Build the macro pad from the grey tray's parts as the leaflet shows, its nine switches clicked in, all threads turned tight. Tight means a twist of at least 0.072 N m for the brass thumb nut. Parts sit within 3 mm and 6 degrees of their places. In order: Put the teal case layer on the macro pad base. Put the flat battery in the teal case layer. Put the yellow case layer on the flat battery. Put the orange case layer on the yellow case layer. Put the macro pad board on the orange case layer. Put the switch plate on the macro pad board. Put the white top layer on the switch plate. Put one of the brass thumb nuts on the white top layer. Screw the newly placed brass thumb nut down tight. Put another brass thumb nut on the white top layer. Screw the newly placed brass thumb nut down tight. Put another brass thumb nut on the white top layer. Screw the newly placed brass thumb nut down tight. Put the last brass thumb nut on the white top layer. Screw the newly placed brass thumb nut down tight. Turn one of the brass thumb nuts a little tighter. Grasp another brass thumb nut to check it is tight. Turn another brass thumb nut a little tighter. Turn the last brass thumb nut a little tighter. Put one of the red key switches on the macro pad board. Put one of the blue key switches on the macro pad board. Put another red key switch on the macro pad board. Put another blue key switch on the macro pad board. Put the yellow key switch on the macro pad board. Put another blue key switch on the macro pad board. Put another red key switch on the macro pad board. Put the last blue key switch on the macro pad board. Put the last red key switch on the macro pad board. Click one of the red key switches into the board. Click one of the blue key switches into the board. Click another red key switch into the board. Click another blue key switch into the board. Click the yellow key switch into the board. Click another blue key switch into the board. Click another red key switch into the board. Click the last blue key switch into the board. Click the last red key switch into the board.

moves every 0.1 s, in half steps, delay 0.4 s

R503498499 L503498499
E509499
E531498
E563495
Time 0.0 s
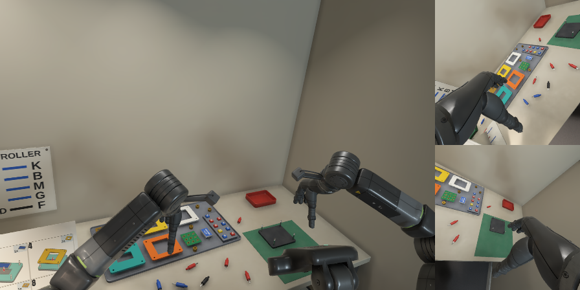C523 R573625447500600500490500599096t515488623i521606624m504606625r487607622l472604602e644611402 L479633421500600500510500400096t515512623i521394624m504394625r487393622l472396602e432630356

E597493
L502496496 E624491
E640490
E643489
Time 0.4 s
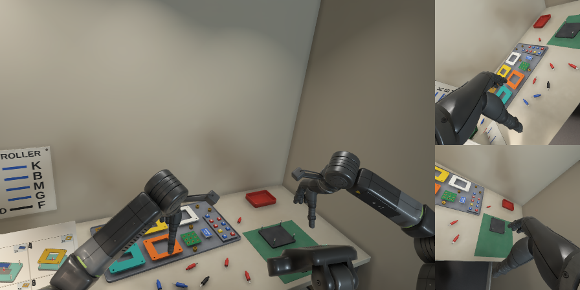C523 R573625447500600500490500600096t515488623i521606624m504606625r487607622l472604602e644611402 L479633421500600500510500401096t515512623i521394624m504394625r487393622l472396602e432630356

E633490
E611492
E579494
hold
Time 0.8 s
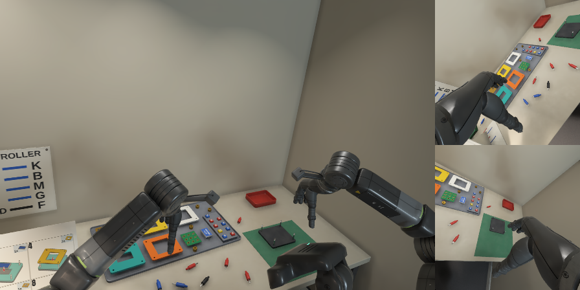C523 R573625447500600500490500599096t515488623i521606624m504606625r487607622l472604602e644611402 L479633421500600500510500400096t515512623i521394624m504394625r487393622l472396602e432630356

hold
hold
hold
hold
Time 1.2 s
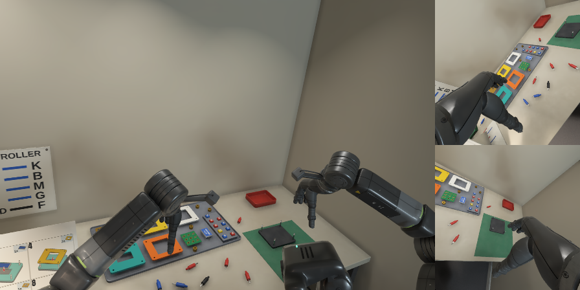C523 R573625447500600500490500599096t515488623i521606624m504606625r487607622l472604602e644611402 L479633421500600500510500401096t515512623i521394624m504394625r487393622l472396602e432630355

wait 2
R501494496 L504494497
R503478491502500500500e497496505 L503478493502500502500e501500518
R502458490e495482505 L503458491e504492528
R504440489502500502500e492468501 L503442491502500500500e507480529
R503438493e490462498 L503438493e512472526
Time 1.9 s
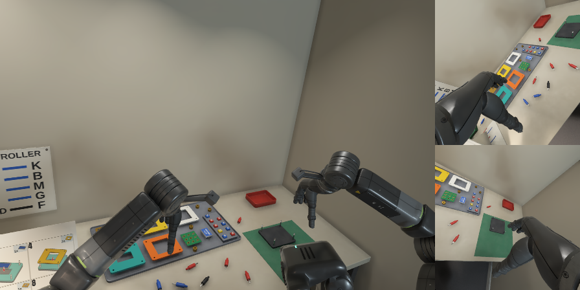C523 R573625447500600500490500599096t515488623i521606624m504606625r487607622l472604602e644611402 L479633421500600500510500401096t515512623i521394624m504394625r487393622l472396602e432630355

R504444497e489462496 L504442497500500500500e514472526
R502454502e489462494 L502452502e513472520
R501464504e493466495 L503464504e510476513
R501466504e493466495 L501464504e512476512
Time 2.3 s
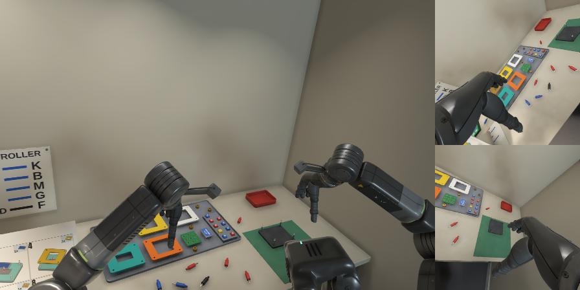C523 R573617446500600501490499599096t515488623i521606624m504606625r487607622l472604602e643607402 L479626420500600501510501401096t515512623i521394624m504394625r487393622l472396602e433628359

R503470504500500500500e495470497 L503468504498500500500e512482514
R503486504498500500500e498482500 L503484504e511496517
R503498506e499496504 L503498504e508508515
hold
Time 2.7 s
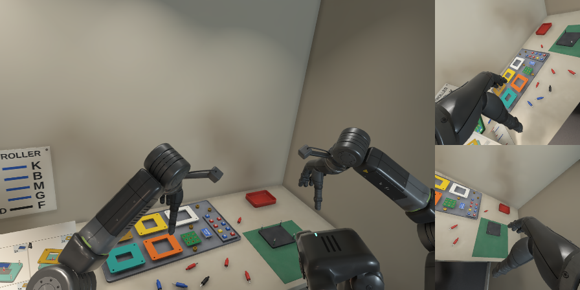C523 R573608446500600501490499599096t515488623i521606624m504606625r487607622l472604602e641599401 L479616420500600501510501400096t515512623i521394624m504394625r487393622l472396602e435623363

hold
hold
hold
R501484496 L507486509e504484501
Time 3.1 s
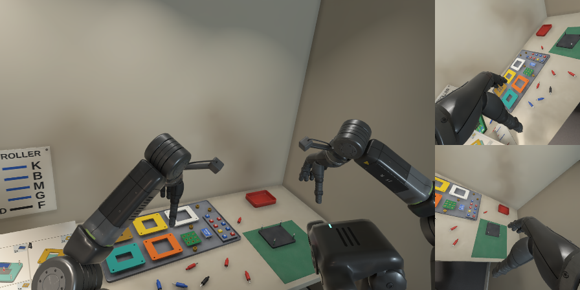C523 R573604447500600500490500599096t515488623i521606624m504606625r487607622l472604602e641595400 L479613421500600500510500400096t515512623i521394624m504394625r487393622l472396602e437621366

R500470498 L512476526e511468506
R496446503e475460482 L518460550e525448514
R495426505e464446475 L524450561e535436519
R493406505 L521454555e535438515
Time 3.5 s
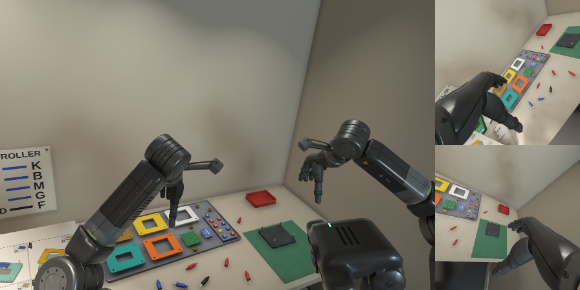C523 R573605447500600500490500599096t515488623i521606624m504606625r487607622l472604602e641596401 L479613421500600500510500400096t515512623i521394624m504394625r487393622l472396602e437621366

R493398505 L516464540e525454506
R491402505 L507482521e512478502
R491412505 L503490506
R494434503
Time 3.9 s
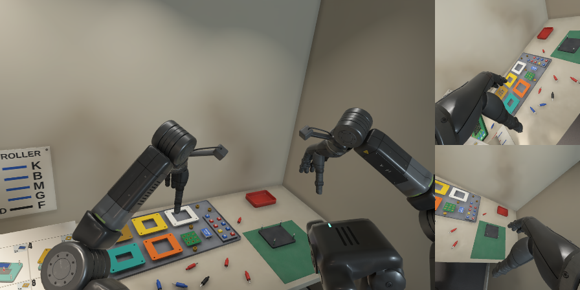C523 R572596448500600500490500600096t515488623i521606624m504606625r487607622l472604602e637589398 L481607430500600500510499400096t515512623i521394624m504394625r487393622l472396602e441613368

R498456502
R502478500502502500500
R504490499
hold
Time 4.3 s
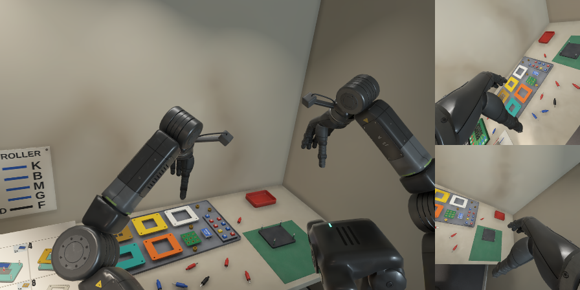C523 R570577450500600499490501599096t515488623i521606624m504606625r487607622l472604602e623579392 L483603436500600500510500400096t515512623i521394624m504394625r487393622l472396602e445606369

R504498497
hold
hold
hold
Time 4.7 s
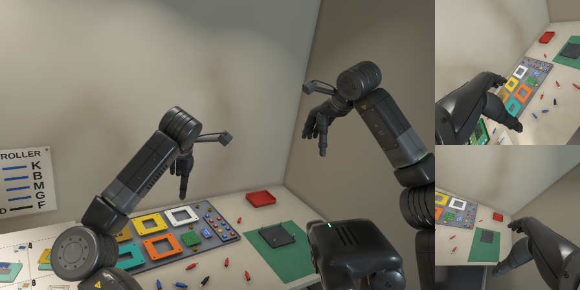C523 R569571450500600500491500600096t515488623i521606624m504606625r487607622l472604602e617577390 L483603436500600500510500400096t515512623i521394624m504394625r487393622l472396602e445606369

R505496495 L504494497
L505494495
hold
hold
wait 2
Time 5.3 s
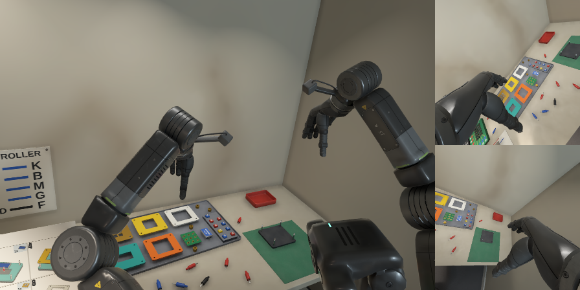C523 R570571450500600500491500600096t515488623i521606624m504606625r487607622l472604602e617577390 L483603436500600500510500400096t515512623i521394624m504394625r487393622l472396602e445606369

B506498495
B517494487
B529488478
R510506512 B539484470
B547481463
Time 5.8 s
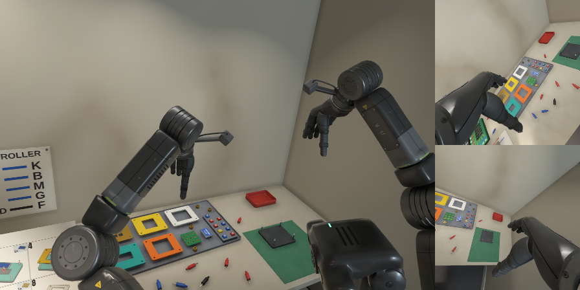C523 R570571450500600500491500600096t515488623i521606624m504606625r487607622l472604602e617576390 L483602435500600500510500400096t515512623i521394624m504394625r487393622l472396602e445606369

B552478459
B551478459
B549479461
B542483466
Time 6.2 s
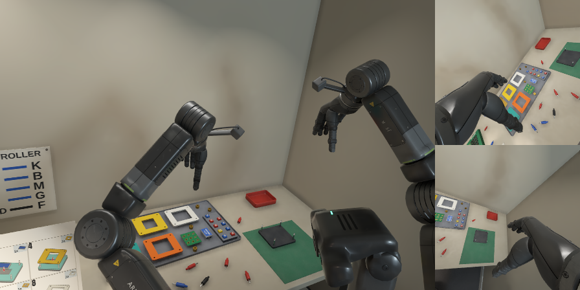C523 R581571460500600501497499600096t515488623i521606624m504606625r487607622l472604602e625577398 L494602451500600500504500400096t515512623i521394624m504394625r487393622l472396602e452606388

B534486473
L497496493 B523491482
B510496492
hold
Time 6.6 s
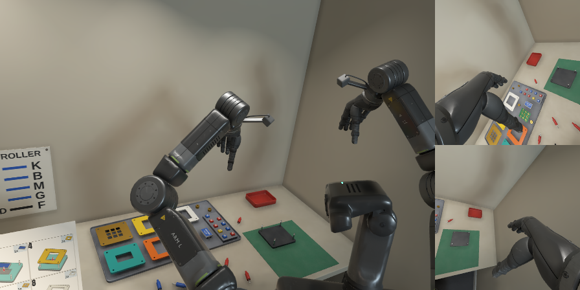C523 R608572481500600500509500600096t515488623i521606624m504606625r487607622l472604602e643577412 L520603482500600500491500400096t515512623i521394624m504394625r487393622l472396602e470606424

hold
hold
hold
hold
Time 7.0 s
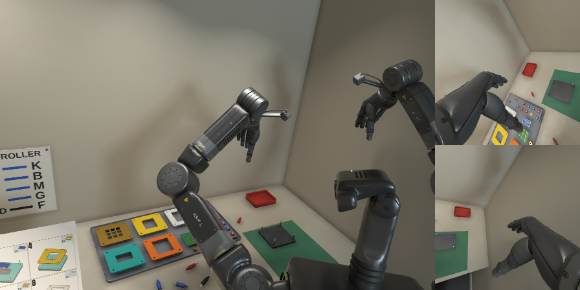C523 R622571489500600500515500599096t515488623i521606624m504606625r487607622l472604602e652576418 L534602496500600500486500401096t515512623i521394624m504394625r487393622l472396602e480606440

hold
hold
hold
hold
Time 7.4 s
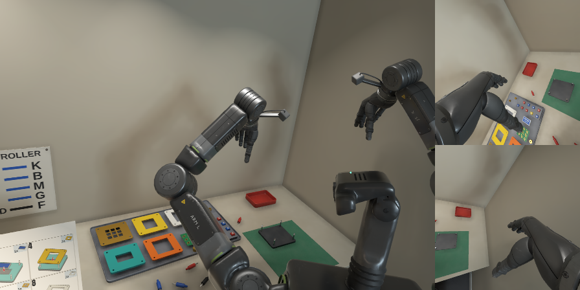C523 R620571487500600501515499599096t515488623i521606624m504606625r487607622l472604602e652576418 L532602494500600500486500401096t515512623i521394624m504394625r487393622l472396602e479606440

hold
hold
E487506
E461517
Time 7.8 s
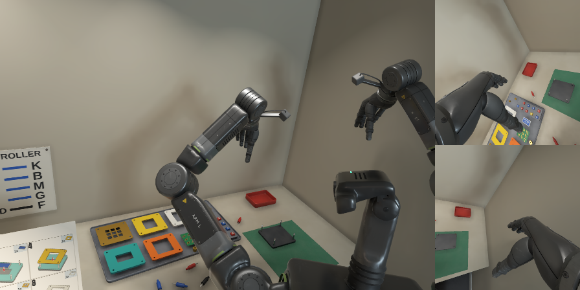C523 R620571488500600500515500599096t515488623i521606624m504606625r487607622l472604602e652576418 L533602495500600500486500401096t515512623i521394624m504394625r487393622l472396602e480606440

E426532
E395545
E374554
E369556
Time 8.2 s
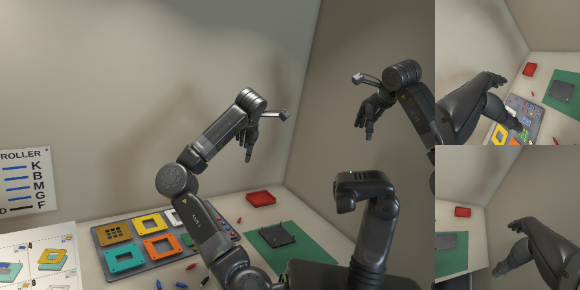C523 R620571488500600500515500599096t515488623i521606624m504606625r487607622l472604602e652576418 L533602495500600500486500401096t515512623i521394624m504394625r487393622l472396602e480606440

E380551
E407540
E443525
hold
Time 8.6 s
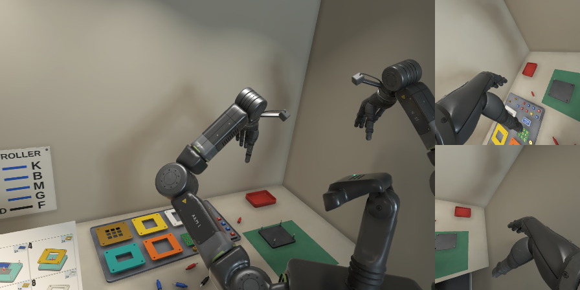C523 R620571488500600500515500599096t515488623i521606624m504606625r487607622l472604602e652576418 L533602495500600500486500401096t515512623i521394624m504394625r487393622l472396602e480606440

R501498496
hold
hold
hold
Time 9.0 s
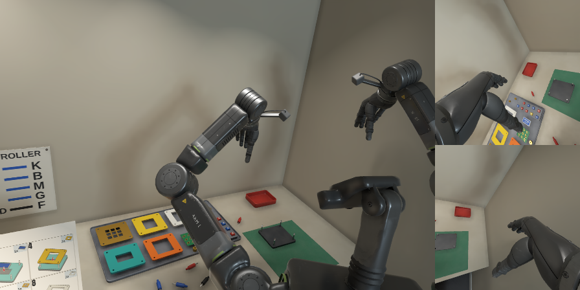C523 R620571488500600500515500599096t515488623i521606624m504606625r487607622l472604602e652576418 L533602495500600500486500401096t515512623i521394624m504394625r487393622l472396602e480606440

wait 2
Lr500502500
Li501500500m501500500r500520501l501508504
Li502500500r501551487l503537506
Li502500500m502500500r502562457l507561486
Lr502542447l506553460
Lr502515463l505526456
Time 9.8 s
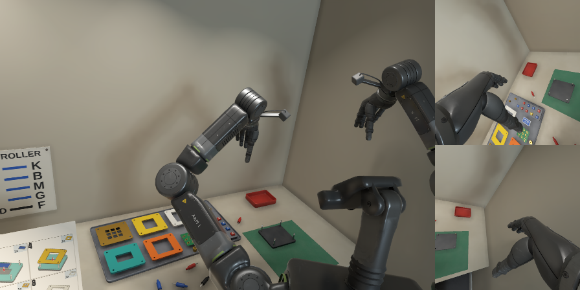C523 R620571488500600500515500599096t515488623i521606624m504606625r487607622l472604602e652576418 L533602495500600500486500401096t515512623i521394624m504394625r487394622l472396602e480606440

Lr501501487l501504474
Lr500500498
L499496496t500498501i501506501m500503500r500499496l500499495
L488496492500492500500t500492501i501511501m500508500l500500496e489496488
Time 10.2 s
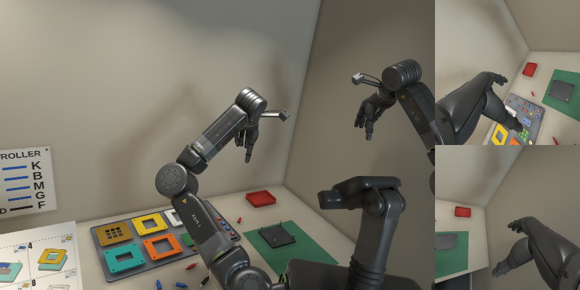C523 R620571488500600500515500599096t515488623i521606624m504606625r487607622l472604602e652576418 L533602495500600500486500401096t515512623i523394624m506394625r489459583l478457589e480606440

L471496487500484500500t500489501i500514501m500512500e477488474
L441498480502470501500t500488501i500512500m500512500e462480455
L417496472502458501500t500488500i500511500m500512500e453484443
L397498466500450500500t500488500i500511500m500512500e451490441
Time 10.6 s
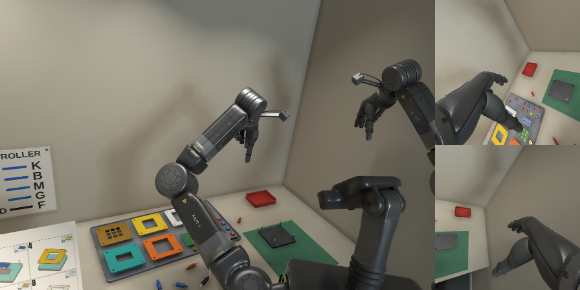C523 R620571488500600500515500599096t515488623i521606624m504606625r487607622l472604602e652576418 L533602495500600500486500401096t515512623i523396625m506394625r490460569l479461563e480606440

L392496464500452500500t500488500i500511500m500512500e452496439
L390496464502466501500t500489500i500505500m500511500e451506441
L390496464502482501500t500496500i500504500m500505500
L392498463499498502500t500497500m500503500
